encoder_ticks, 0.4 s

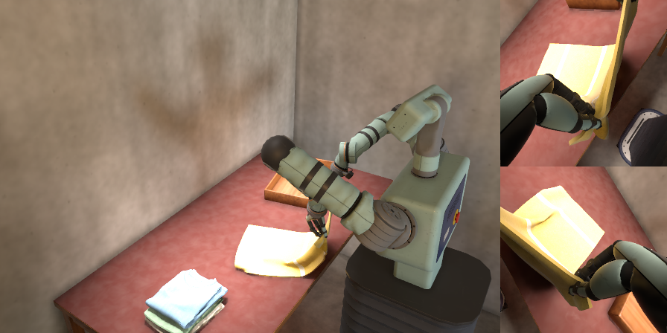R joints 70 74 -76 135 84 -75 84, 352 -172 205, -27 -2 -96, 90 35 -26, 0, tips 13 32 106, 19 41 105, 4 42 106. L joints 120 36 -121 132 -127 40 -72, 288 22 203, -42 -8 -90, -87 30 38, 0, tips 16 -29 106, 19 -43 106, 4 -36 102. Torso joints 328. Base. Camera -215 1124 1151, 51 -70 -50, -82 -57 -2
2841,2887,1182,3585,3008,1200,3008,0,13,32,106,19,41,105,4,42,106,3416,2463,669,3552,603,2499,1224,0,16,-29,106,19,-43,106,4,-36,102,328,0,0,2048

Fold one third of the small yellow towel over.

2833,2888,1174,3592,3003,1197,3013,0,14,54,97,16,27,99,4,35,103,3406,2446,672,3550,605,2507,1233,0,15,-56,96,16,-27,99,4,-34,102,328,0,0,2048
